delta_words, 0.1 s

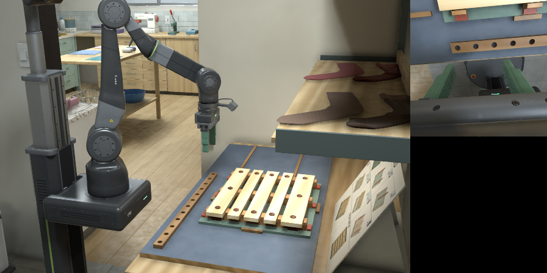R 5 529 1559, 0 100 0, -30 0 -95, 70. Base. Camera 685, -1 30 95, 100 2 0

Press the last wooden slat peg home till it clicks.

done
